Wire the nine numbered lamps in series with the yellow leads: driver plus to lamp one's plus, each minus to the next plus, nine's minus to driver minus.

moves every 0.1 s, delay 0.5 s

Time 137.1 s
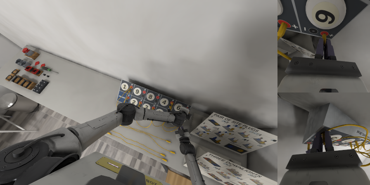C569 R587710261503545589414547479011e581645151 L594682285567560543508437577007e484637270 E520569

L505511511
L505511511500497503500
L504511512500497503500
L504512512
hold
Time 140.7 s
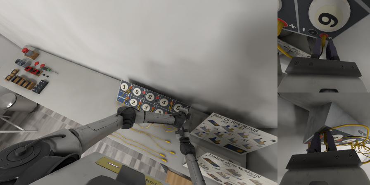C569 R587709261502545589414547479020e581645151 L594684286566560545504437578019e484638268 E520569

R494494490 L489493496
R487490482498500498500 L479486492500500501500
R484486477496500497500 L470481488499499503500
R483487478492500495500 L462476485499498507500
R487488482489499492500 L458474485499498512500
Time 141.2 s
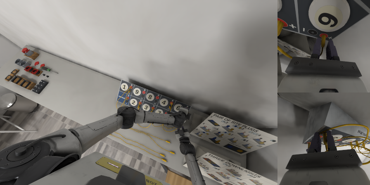C569 R587709261502545589414547479020e581645150 L594683285566560545504437578019e483638268 E520569

R489490485486499490500 L456476484499497516500
R490491486485499489500 L455481485499496518500e487500510
R490492485485499489500 L453493486499496519500
R491491486485499489500 L451504489500497519500
R491491485484499489500 L451513489499496518500
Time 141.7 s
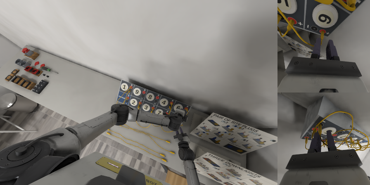C569 R580703251506554584418550473020e566644139 L578673279559567546509439578019e470642274 E520569

R491491485484500488500e464500502 L449517489499496519500
R492495484484500488500e467500503 L448519489499496519500
R493499484484499489500e473499503 L447520490499496519500
R496504483484499489500 L447520490499496519500
R498506483485499490500 L450518490499496519500
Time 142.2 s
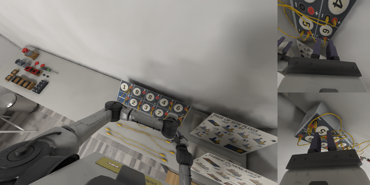C569 R575698243517573566430556456020e547644136 L553670272532582547523445580019e462644277 E520569

R498507486488499492500 L460514492499497515500
R499505490491499494500 L472510494500498511500
R499504492493500494500 L480507494499499508500e503486523
R499504493493500495500 L479508495499498508500e512472542
R499505492492500494500 L473509499500497510500e513469542
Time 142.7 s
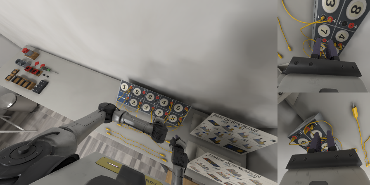C569 R572698235531583546440555441020e533644137 L529679268504588547533454583019e450648274 E520569

R500505487488499492500 L462514495499497514500e510473532
R498507481485499490500 L453518491499496517500e507477525
R498507482485499489500 L448521492499496519500e503485516
R498508483485499489500 L448523493499496519500e501490511
R498508482484499489500 L449523493498496519500e503491509
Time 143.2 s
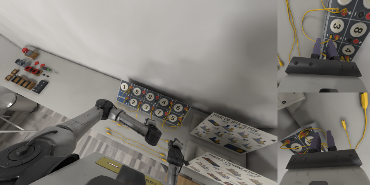C569 R571700230541585532448551431020e528643138 L513684264484587546538462584019e451640286 E520569

R499508481484499489500 L450522494499496518500e503494505
R499507482484499489500 L451522495499496518500e494503498
R499507481484499489500 L451523494499496518500e486511492
R499508481484499489500 L452523493499496519500e483514488
R499508482484500489500 L458524495499496518500e487514486
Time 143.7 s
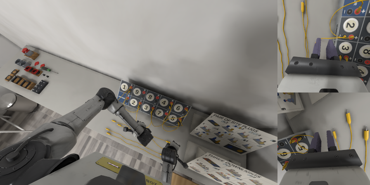C569 R571704221555583512457540419020e522643141 L490693261458579544543475587019e453632295 E520569

R500509484484500489500 L469528499499496517500
R500511487484499489500 L482529504499497515500
R501514492485499489500 L495526508499498510500
R502516496486499490500 L502519508499499505500
R502516499489499492500 L503511507500499502500
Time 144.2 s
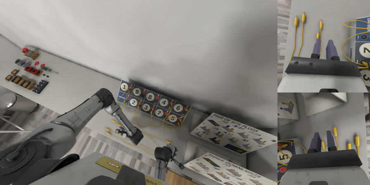C569 R570708210572569488465521409020e518643143 L462707257429559538542492590019e447637291 E520569

R502514499493499495500 L501506503
R502509499497500498500
R502505500
R501502500
hold
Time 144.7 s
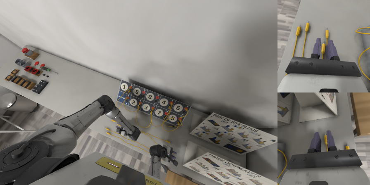C569 R570715206583551475469504405020e519648151 L458718260419547535539500592019e450641284 E520569

hold
R500503501500501500500 L501505501
R501507503499502500500 L501509502500499500500
R502511504499503500500 L501511501
R501513503 L500509499
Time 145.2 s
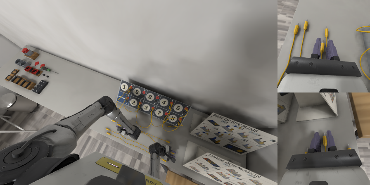C569 R571718206584547473469501405020e520649153 L458719261419547535539500592019e450642284 E520569

R501512501 L497506491
R500509500 L493503483
L494502487
L498502496
L500503501
L500503500
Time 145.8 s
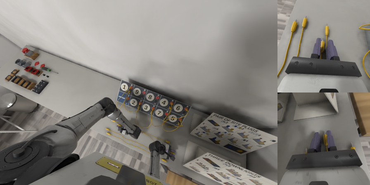C569 R572723208583546470466500406020e521651158 L458723260419547534538500592019e451644281 E520569

L500502500
hold
hold
R500501500500500500480 L500501500500500500480
hold
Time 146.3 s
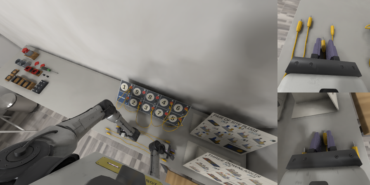C569 R572724207583546470466500406020e522651159 L457724257419547534538500592019e450645279 E520569

hold
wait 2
L500501501
hold
hold
L500501501500500500513
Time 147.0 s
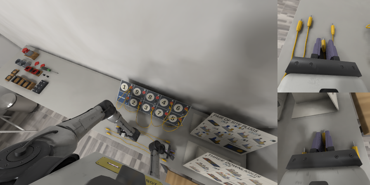C569 R572724208584546470466500406011e522652159 L457724257418547534538500592012e450645278 E520569

hold
hold
hold
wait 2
L500499503
L500497503
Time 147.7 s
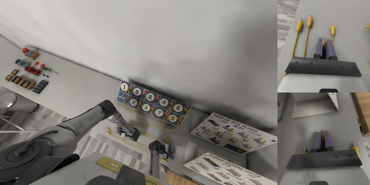C569 R572724208584546470466500406011e522652159 L457724256418546534538501592020e450645278 E520569

L499492500
L499487497
L499486497e498495509
L499489498
L499493499
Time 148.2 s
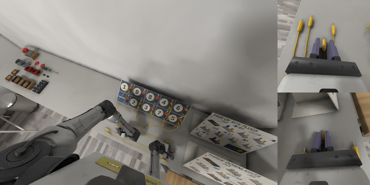C569 R572724208584546470466500406011e522651159 L457724257418547534538500592024e450645279 E520569

hold
hold
hold
L502500504500500500506
L503500508
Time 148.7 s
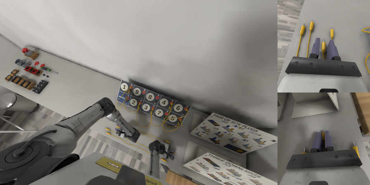C569 R572724208584546470466500406011e522651159 L456718256418547534538500592024e449643282 E520569

L504500511
L504500510
L503500507
hold
hold
hold
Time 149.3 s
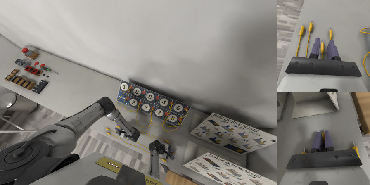C569 R572724208584546470466500406011e522651159 L457718258418547534538500592024e449642283 E520569

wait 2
L499501498500499500490
L498503496500497500500
L497504494500496500500
L496505494500495500500
L496508494500495500500
L497511495500496500500
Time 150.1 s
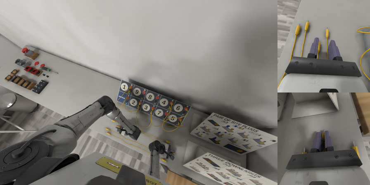C569 R572724208584546470466500406011e522651159 L458718260418547533538500593030e449642284 E520569

L499512497
L500511500
hold
L500502500
L500501500500500500480
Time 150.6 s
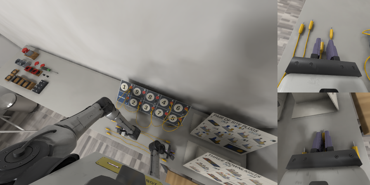C569 R572724208584546470466500406011e522651159 L456721257416547527530500595020e448644281 E520569

hold
hold
hold
hold
hold
hold
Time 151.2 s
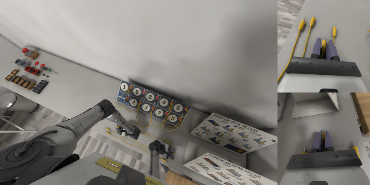C569 R572724208584546470466500406011e522651159 L456724257415546527530500595020e449645279 E520569

hold
R499496500501501501500 L500496499499501498500
R498490501503501502500 L502489499499502497500
R498483503507501504500 L509480500499504494500
R499478506511501506500 L518474502498506491500e503485520
R501476510514502508500 L531471505497509488500
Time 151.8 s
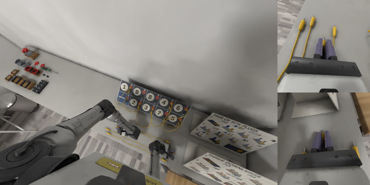C569 R572724208584546470466500406011e522651159 L456724257415546527530500595011e449645279 E520569

R504478516515503509500 L541472507497511486500
R505480519516503510500 L546473508497511485500
R505480520516502510500 L547473509496511485500
R505480520516502509500 L547474509496511485500
R506480521516503509500 L548474509497511485500
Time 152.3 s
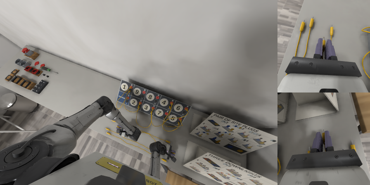C569 R571715210578558476464511407011e518648152 L463714257425558532539499592011e449639287 E520569

R506480521516503510500 L547475509497511485500e520478514
R505481520516502510500 L546477509497511485500e519477513
R506482520516502509500 L546478509496511485500
R506482520517503509500 L548479510496511485500
R506483520517503510500 L548480510497511485500
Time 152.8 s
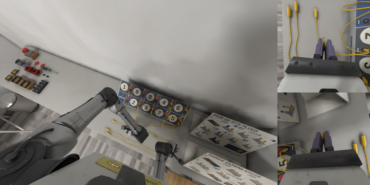C569 R573706219567574490457528414011e518647150 L485701261449576540554492584011e458629296 E520569

R507484519516502510500 L548480510497512485500
R507484519516502510500 L548479509496512484500
R507484520516503510500 L549479510496511484500
R507483520516503510500 L547480510497511485500e509482508
R508484519516502509500 L545483509497511485500e508484506
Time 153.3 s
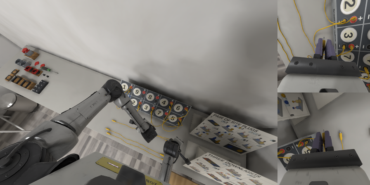C569 R576696230553584511446543427011e520648150 L510689266479588542566481573011e467618301 E520569

R508483519517502509500 L541492508496511485500
R507483519517503510500 L537505507496511484500
R507483519516503510500 L530522507496511484500
R507484519516502510500 L525533507496511485500
R507486519516502510500 L520537507497510486500
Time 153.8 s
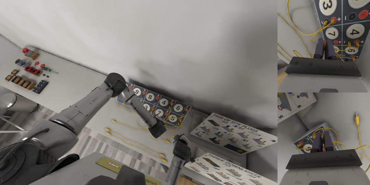C569 R580687240538586534435551444011e526650151 L535679271512592537572466560011e472609305 E520569

R508488520516503510500e508505507 L517535507498509488500
R507495522516503510500e506505508 L511528508498506493500
R507503523516502509500e508504507 L506520510499502497500
R508508523517502509500 L504513508
R508511523517503510500 L502509505500500499500
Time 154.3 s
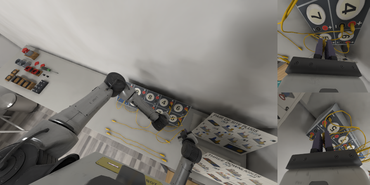C569 R584678251524577559422552464011e533652153 L553688275546586524571448548011e469615303 E520569

R507512523516503510500
R506511523516502509500
R507512521514502508500
R508512519512502507500e518504509
R506513516507501505500 L500501500
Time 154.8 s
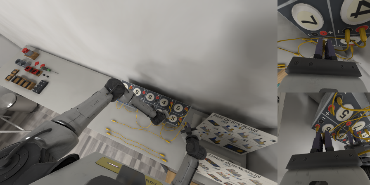C569 R588680263515560579412545483011e538654157 L557698279553582521570444544011e468620300 E520569

R504512513503501502500
R503510508
R502506505500500500500
R502503502
hold
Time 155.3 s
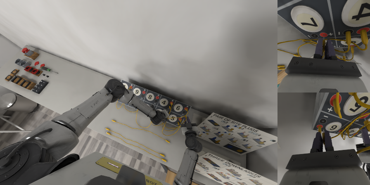C569 R592685273512543590407535495011e547656161 L557698279553582521570444545011e468620300 E520569

R500500500
hold
hold
R500502501 L500500501
R500504501 L501502502
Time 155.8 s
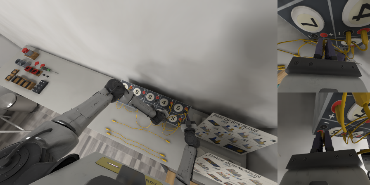C569 R593689276512542590406535496011e549657163 L557698279553582521570444545011e468620300 E520569

R500506503 L501504503
R501506504 L502506504
R501504504
R501502502
hold
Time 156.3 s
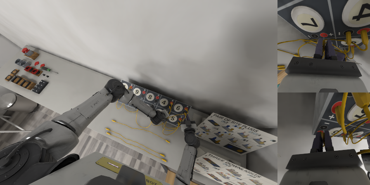C569 R593690277512542590406535496011e549657164 L557699280553582520570444545011e468620300 E520569

hold
hold
hold
L501501501
hold
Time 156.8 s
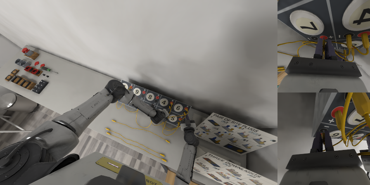C569 R593691278512542590406535496011e551657165 L558700281553582520570444545011e469621299 E520569

hold
R501504503 L502504504
R502508506499500501500 L503508507501499501500
R503510507498500501500 L503510509
R503510507 L503509509
R503509506 L502509511
R502507505
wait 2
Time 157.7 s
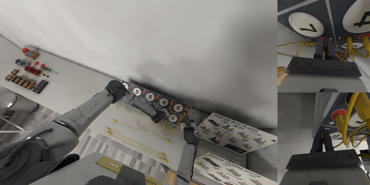C569 R594693279511542590406534496011e552657166 L558702281553582520570444545011e469621299 E520569

R500503502 L500503506e504499499
R499500500499500500500 L499499503501499501500
R499499500 L499498502
hold
hold
hold
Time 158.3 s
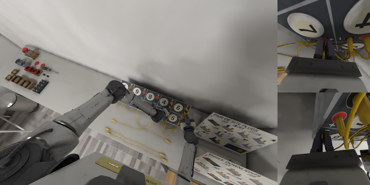C569 R594693279511541590406534496011e553657166 L559702282554582519570444545011e470621299 E520569

L500503505502499501500
L501506509503498501500
L500507511503497502500
L499507512503497503500
L499507512504497502500
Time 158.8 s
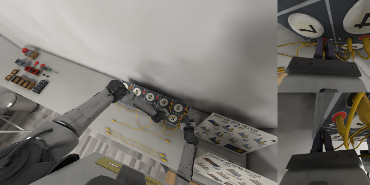C569 R594693279511542590406534496011e552657166 L558702282553583520570445545011e470620299 E520569

L498507512505498500500
L499505509
L500505508501499501500
L501505507500499501500
L501505507500499500500
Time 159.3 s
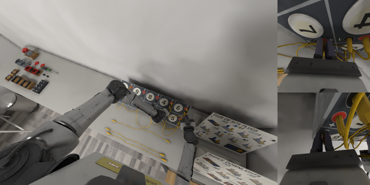C569 R594693279511542590406534496011e552657167 L559703283551583523570444545011e471620298 E520569

hold
hold
L501502503500500500500
L501500501499501499500
L501499500
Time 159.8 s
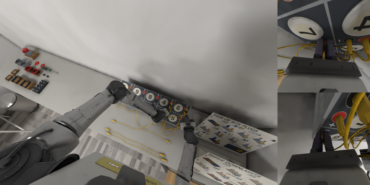C569 R594693279511542590406534496011e552657166 L559703283552583522570444545011e470621298 E520569

hold
hold
R499499500500500500510 L501499500500500499510
R499499500500500500509 L501499500500500499509
hold
R499499500501499500500
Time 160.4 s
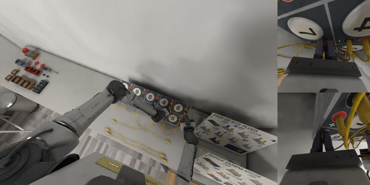C569 R594693279511542590406534496011e552657166 L559703283552583521570444545011e470621298 E520569

hold
hold
hold
hold
hold
R499497494 L496495498
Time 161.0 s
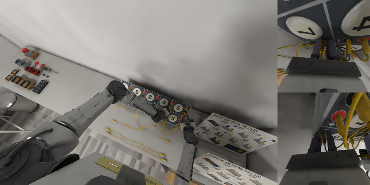C569 R593693279511542590406534496020e552657166 L559702283553582521570444545020e470621298 E520569

R497494487 L492488497500500501500
R494490477498500499500e485495482 L485478494500499502500
R492486472495500497500 L480469493501498503500
R491486472492499495500 L476463491502495507500e494478517
R492488475488498493500 L473461490503493511500e499475516
R495489477485497491500 L470466490503491513500e501479512
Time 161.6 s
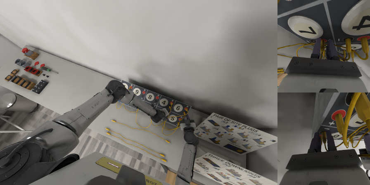C569 R593692276511542590406534496020e552657163 L557700282553582521570444545020e468620300 E520569

R495489477484497490500 L463476490503489515500e500486508
R494490477483498490500 L455492490504488516500e498496503
R494490477483498490500 L451504490504489516500
R492495479483497490500 L449512492504489515500
R491500480484497490500 L449515492503489515500
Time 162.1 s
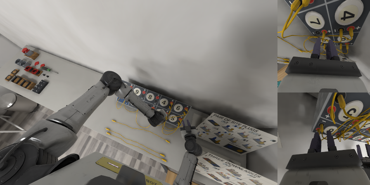C569 R589685262514558580411543485020e540654155 L542681277536589529572454551020e465610308 E520569

R489506481484498490500 L448515491503489515500
R487510481483498490500 L448514491504489515500e490513495
R487512481483497491500 L448514491504489516500
R487512481483497491500 L448514491504489516500
R487513481483497490500e479494500 L447514490503489516500
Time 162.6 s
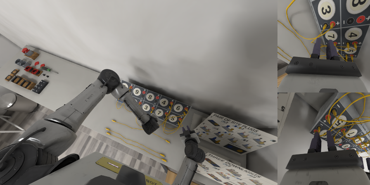C569 R585682250524576561421552466020e533652152 L517684272504592539571470563020e461612308 E520569

R486513481483498490500 L446515491503489515500
R486512481483498490500 L448516493504489515500
R488511481483497490500e491495495 L450517493504490515500
R488511481484497490500e501496491 L451517493504490515500
R488511481484498490500e499496493 L451518494504489514500
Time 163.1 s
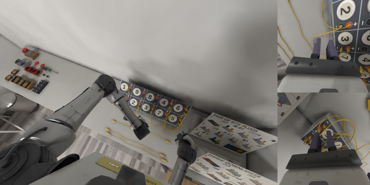C569 R579687241534585540431552449020e524649151 L492690268475587543565483574020e453620305 E520569

R488512482484498490500 L450518494503489515500
R487512482483497490500e498498497 L449518494503489515500
R487513481483497490500e506500495 L452520494504489515500
R488514481483497490500e504500497 L459522496504489515500
R488515482483498490500 L474525502503490513500
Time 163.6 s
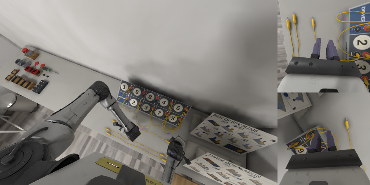C569 R572694230550585513444544430020e519646148 L463700264443571540551494586020e442628300 E520569

R488514484484498491500 L489526508502492511500
R488513484484498491500 L501522512502495507500
R489513483484497490500 L505516512501498503500e512503496
R489516486483497490500e508506506 L504510509
R491517490483498490500e514510510 L501505505500500500500
